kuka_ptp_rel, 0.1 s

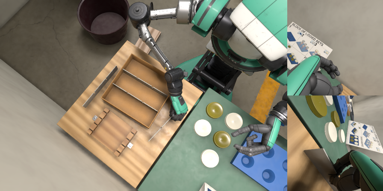R joints 83 61 -75 131 57 -47 -17, 500 -71 40, 58 -4 -82, 13 99 5, 0, tips 15 39 124, 24 53 125, 6 54 125, -10 40 64, -21 39 57. L joints 74 54 -23 143 44 -90 124, 496 134 332, 63 -69 -36, -75 -66 -5, 21, tips 15 -28 125, 23 -64 126, 6 -65 125, -10 -40 66, -22 -39 60. Torso joints 152. Base. Camera 678 -101 990, -18 -15 -97, -60 80 -1

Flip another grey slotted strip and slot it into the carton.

R: PTP_REL {A1 0.14, A2 0.17, A3 0.12, A4 0.15, A5 0.30, A6 -0.10, A7 -0.08}
R: SET_ring({ring_x 0.0, ring_y 0.0, ring_z -1.4})
R: SET_little({little_x 0.8, little_y 0.1, little_z -1.2})
L: GRIP(21.1)
